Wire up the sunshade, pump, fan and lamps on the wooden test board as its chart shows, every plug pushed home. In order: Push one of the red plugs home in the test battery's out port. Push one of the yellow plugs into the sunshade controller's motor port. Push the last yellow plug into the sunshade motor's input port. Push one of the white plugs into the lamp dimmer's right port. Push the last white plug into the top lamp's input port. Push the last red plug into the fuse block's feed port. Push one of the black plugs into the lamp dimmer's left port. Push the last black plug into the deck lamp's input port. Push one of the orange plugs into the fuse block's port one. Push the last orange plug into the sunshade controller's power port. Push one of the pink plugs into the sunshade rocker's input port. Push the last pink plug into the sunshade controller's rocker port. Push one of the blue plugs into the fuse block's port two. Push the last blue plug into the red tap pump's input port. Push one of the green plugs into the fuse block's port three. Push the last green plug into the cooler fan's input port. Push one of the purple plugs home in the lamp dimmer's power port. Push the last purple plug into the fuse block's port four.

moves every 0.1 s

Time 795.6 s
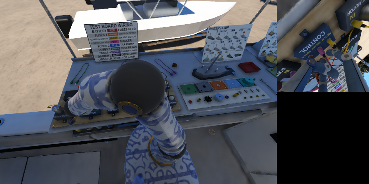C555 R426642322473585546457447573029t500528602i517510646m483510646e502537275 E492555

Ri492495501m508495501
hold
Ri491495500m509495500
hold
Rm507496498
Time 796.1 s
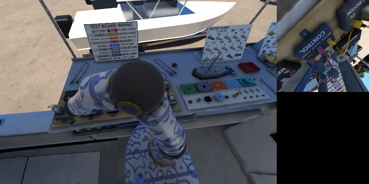C555 R426642322473585546457447573018t500528602i509505648m490506648e502537275 E492555

Ri494498498m510494496
Ri492497496m512493494
Rt500500499i490497495m513493493
Rt500500498i487497493m514493491
Ri485498492m514494491
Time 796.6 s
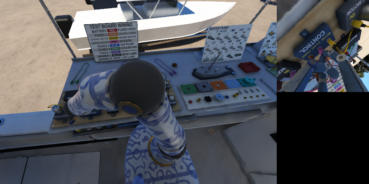C555 R426642322473585546457447573015t500528601i509503647m492503647e502537275 E492555

Ri483499492m514496492
hold
hold
R501501500
R501502500
hold
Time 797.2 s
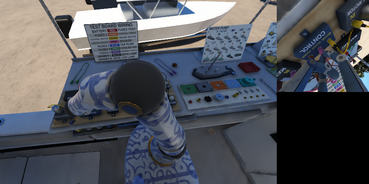C555 R426642322473585546457447573015t500528600i508503647m491504647e502537275 E492555

R500503500t500500502i498501499m502500499
R500504500t500499500i497501499m504500498
R501504500t500500499i495501498m506500497
R501504500t500500499i493499498m508498496
R500504501i491497497m510495495
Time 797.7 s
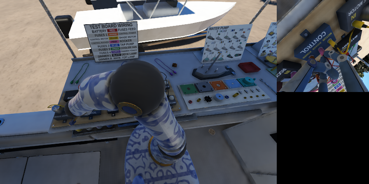C555 R426643322473585546457447573018t500528600i509506647m491507648e502537275 E492555

R500504501t500500501i489494496m512492494
R500505501
hold
Rt500500502i498497498m504497499
Ri496495496m506495497
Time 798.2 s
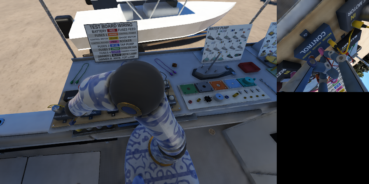C555 R426643322473584546457446573017t500528601i509506648m490507648e502537275 E492555

Ri495494495m508492495
Rt500500498i493492493m510490493
Ri490491493m512488492
Ri487490492m513487491
hold
Ri508505500m492505500
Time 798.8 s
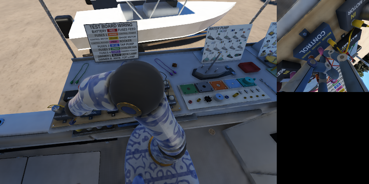C555 R426643322473584547457446573017t500528600i510504647m491505647e502537275 E492555

Rt500500501i508505499m492506499
Rt500500502i508505499
Ri509505500m490505500
Ri502502501m495502501
Ri499500501m499500501
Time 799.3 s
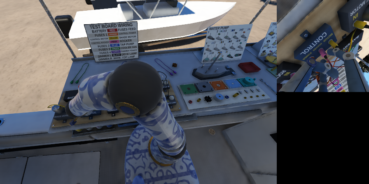C555 R426644322473585546457447573032t500528602i520510646m481512646e501537275 E492555

Ri497499501m502498501
hold
hold
Ri499500500m500499500
hold
hold
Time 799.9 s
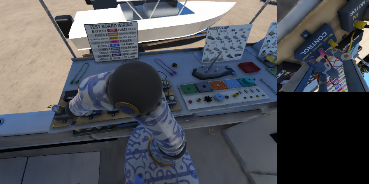C555 R426644322473585546457447573028t500528603i517509647m484510647e501537275 E492555

R503487497
R506472495498502500500
R512459498494506497500
R516451503490509494500
R520449511486512493500
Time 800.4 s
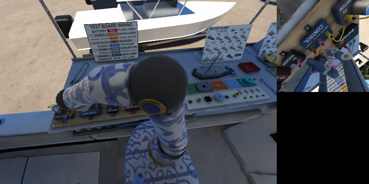C555 R430631321478588543460452578028t500528602i517509647m484510647e512533274 E492555

R524452521483514493500
R526465534484514494500
R528479546487514495500
R529490553491513497500
R528496555493511498500
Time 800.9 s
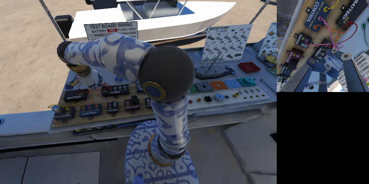C555 R446612339495598520481479596028t500528602i517510647m484510647e514534281 E492555

R528498556494510498500
R528500556495510499500
R527502555495510499500
R527504555494510499500
R523514554493510500500
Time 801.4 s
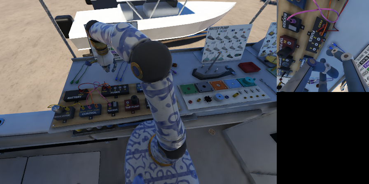C555 R462612369500600509499491600028t500528602i517510647m484510647e510541299 E492555

R519525550492510500500
R513538542491510500500
R507548535491509501500
R503549527492507502500
R501545521493506502500
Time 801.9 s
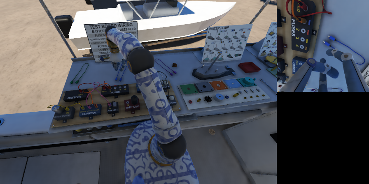C555 R468633390499600491516509598028t500528603i517510647m484510647e505562323 E492555

R500537516494505501500
R500527512496503501500
R500514506498502501500
R500504501
hold
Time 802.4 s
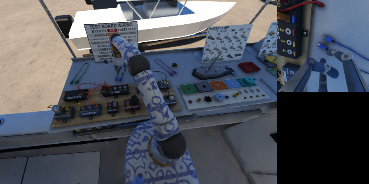C555 R468645395497599484521517596028t500528602i517510647m484510647e504574331 E492555

hold
hold
hold
R500515498498500501500
R500529497495499501500
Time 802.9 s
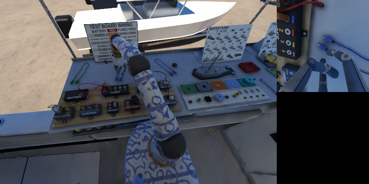C555 R468647395496598483521517596028t500528602i517510647m484510647e504575332 E492555

R500530497494499501500
R500524497496500501500
R500513498498500501500
hold
hold
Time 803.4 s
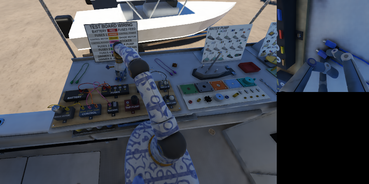C555 R468658393495597476520524595028t500528603i517510647m484510647e504581335 E492555

hold
Ri492495500m508495500
Ri483490490m517490490
Ri483490490m517490490
Ri482492489m518491489
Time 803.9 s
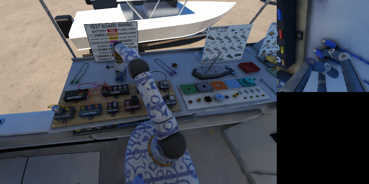C555 R468658393495597477520524595019t500528602i512501644m488502644e504581335 E492555

Ri480497489m520496489
Ri478500489m521499489
Ri478501489
hold
Rt500500498
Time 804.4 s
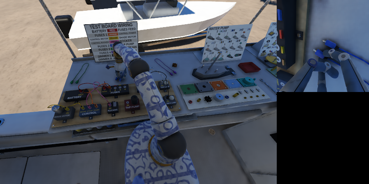C555 R468658393495597477520524595019t500528602i511502644m487502645e504581335 E492555

hold
hold
R500487499501495499500
R500472497502488499500
R500459495504483500500
R500452494505479500500
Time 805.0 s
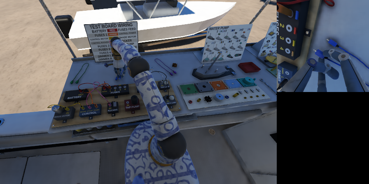C555 R468650393498598479508522597019t500528601i511502644m487502645e503576332 E492555

R499449492506475500500
R498450490507472501500
R498460486508470502500
R497471483509469503500
R496480481509469505500
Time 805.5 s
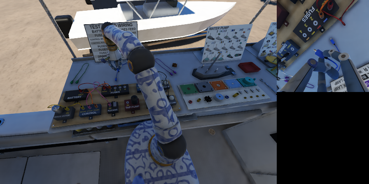C555 R467624387503600495454506588019t500528601i511503644m487502645e506557320 E492555

R497486480509469506500
R497492479508470508500
R496496479507470509500
R496499480507470511500
R496502480506471513500
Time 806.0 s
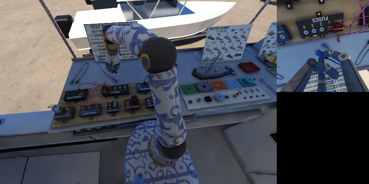C555 R464621376486599508414484548019t500528600i511503644m487502645e518542305 E492555

R496505481505472515500
R496509482504473518500
R497514484502475521500e523496500
R498518486501478524500e524502510
R498524489500483528500
